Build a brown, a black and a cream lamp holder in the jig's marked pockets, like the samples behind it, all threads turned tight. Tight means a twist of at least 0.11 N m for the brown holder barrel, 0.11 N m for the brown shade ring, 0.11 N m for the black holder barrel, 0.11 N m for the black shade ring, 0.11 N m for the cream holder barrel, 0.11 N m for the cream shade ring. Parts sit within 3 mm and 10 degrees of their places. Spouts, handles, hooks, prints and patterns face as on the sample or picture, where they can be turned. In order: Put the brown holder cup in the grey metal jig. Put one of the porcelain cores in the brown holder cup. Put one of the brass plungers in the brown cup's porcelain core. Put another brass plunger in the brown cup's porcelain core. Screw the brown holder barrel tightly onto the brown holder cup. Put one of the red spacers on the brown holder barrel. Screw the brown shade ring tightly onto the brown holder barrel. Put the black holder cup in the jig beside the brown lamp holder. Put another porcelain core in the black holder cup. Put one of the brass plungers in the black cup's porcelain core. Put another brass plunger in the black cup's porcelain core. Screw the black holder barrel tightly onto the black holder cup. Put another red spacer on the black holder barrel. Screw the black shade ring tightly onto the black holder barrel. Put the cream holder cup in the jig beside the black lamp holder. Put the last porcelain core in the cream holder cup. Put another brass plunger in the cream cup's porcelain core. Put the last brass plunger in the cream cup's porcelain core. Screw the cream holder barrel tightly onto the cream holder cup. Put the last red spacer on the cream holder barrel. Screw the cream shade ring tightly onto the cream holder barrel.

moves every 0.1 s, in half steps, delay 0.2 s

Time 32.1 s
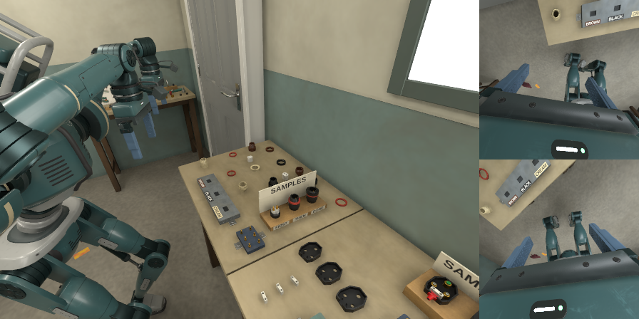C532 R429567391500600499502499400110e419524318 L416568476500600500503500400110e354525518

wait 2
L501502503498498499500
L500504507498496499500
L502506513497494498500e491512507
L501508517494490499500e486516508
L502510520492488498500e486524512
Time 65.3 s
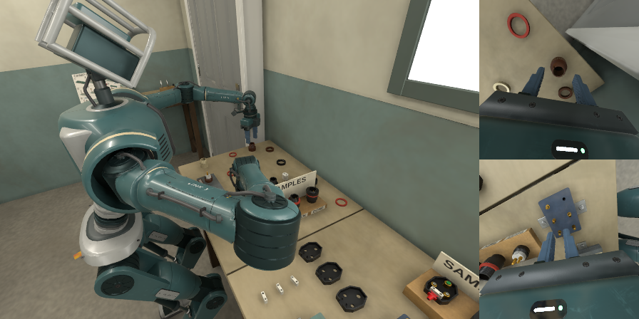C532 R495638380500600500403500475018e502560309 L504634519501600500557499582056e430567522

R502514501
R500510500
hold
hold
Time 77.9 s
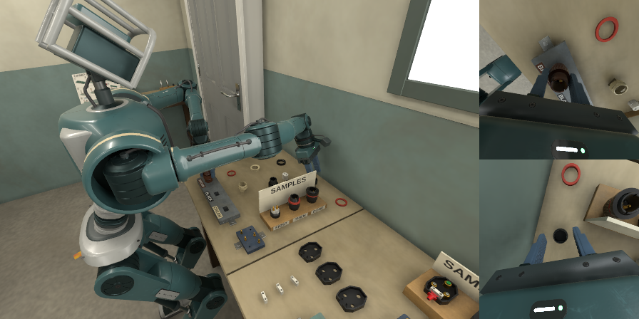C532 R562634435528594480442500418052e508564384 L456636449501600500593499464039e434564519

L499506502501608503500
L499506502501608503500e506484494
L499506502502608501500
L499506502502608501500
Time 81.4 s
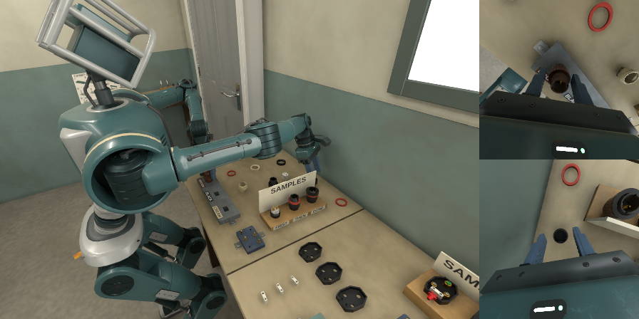C532 R562634435528594480442500418052e508564384 L455637449501600499592498461049e434564520

L500498500500394500500
L501500498500396500500e502508501
L501500498498396499500
L500500500498394499500
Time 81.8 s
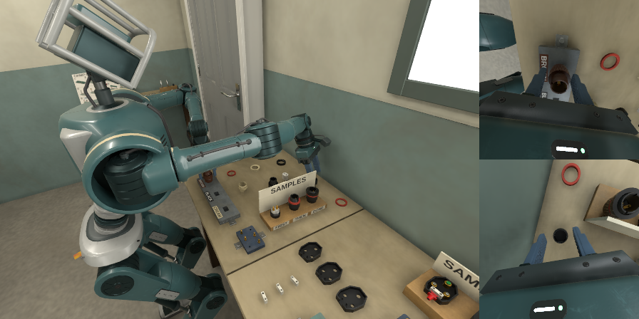C532 R562634435528594480442500418052e508564384 L455636449502600499592499540049e433568520

L500500500498394499500
L500500500498396499500
L500500500497394501500
L500500500499394502500e497514501
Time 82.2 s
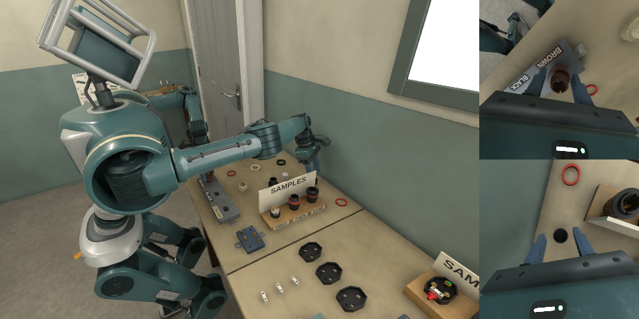C532 R562634435528594480442500418052e508564384 L456637449502600500535500594049e432571520

L500500500500396500500
L500500500498394499500
L500502500498394499500
L500500500500394500500e498514499
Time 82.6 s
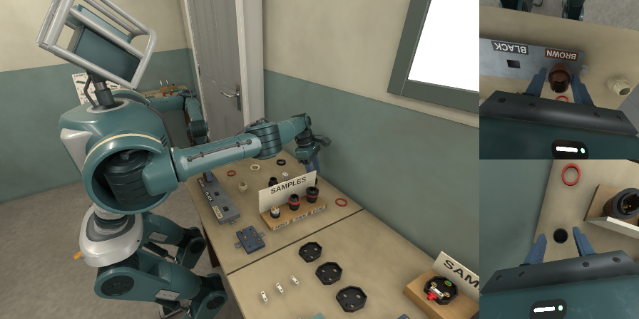C532 R562634435528594480442500418052e508564384 L455636449502600500457501590049e431575520

L500500500499394502500
L500500500497398501500
L500500500500432500500
L500500500500474500500
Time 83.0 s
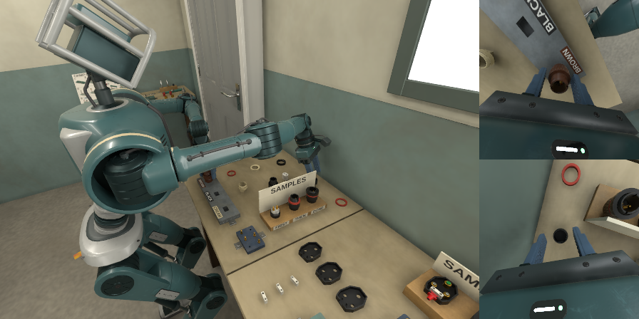C532 R562634435528594480442500418052e508564384 L455637449501600500405501531049e430579520

hold
L500500500500500500486
hold
hold
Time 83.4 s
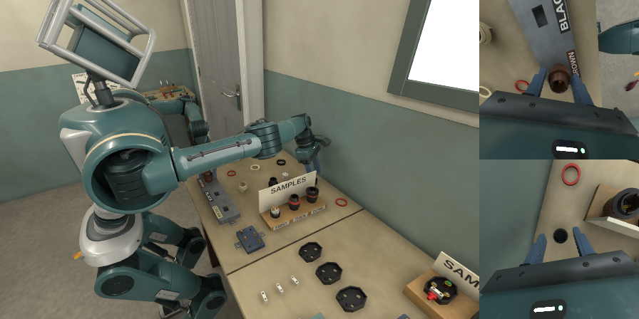C532 R562634435528594480442500418052e508564384 L455637449501600500401501510049e429581520

hold
L500500500500502500500
L500500500500536500500
L500500500501580498500e504484500
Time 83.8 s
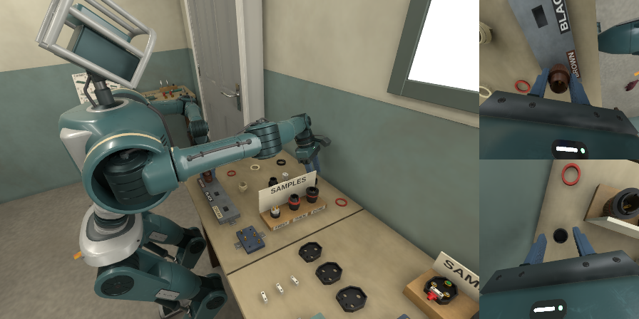C532 R562634435528594480442500418052e508564384 L455637449501600500401501511039e430581520

L500500500501602498500
L502500501502606501500
L502500501502606501500e507478500
L500500500503606499500
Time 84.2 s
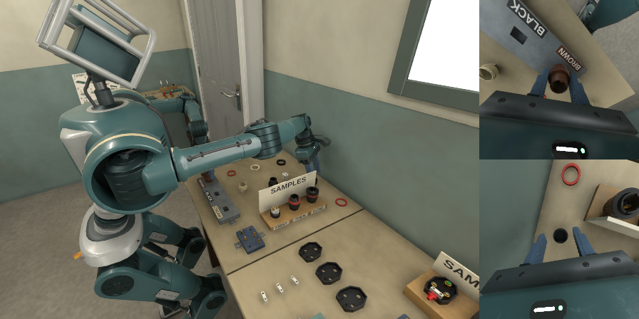C532 R562634435528594480442500418052e508564384 L455637449501600499424501565039e430579520

L500502500501606498500
L502502501501606498500e502476504
L502502501501606498500
L500502500503606499500
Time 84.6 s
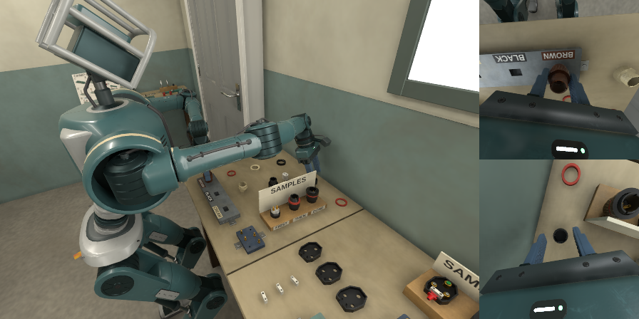C532 R562634435528594480442500418052e508564384 L455637449501600499494501600039e431575520

L500502500502606501500
L500502500502608501500
L500502500503608499500e506482497
L500502500501606498500
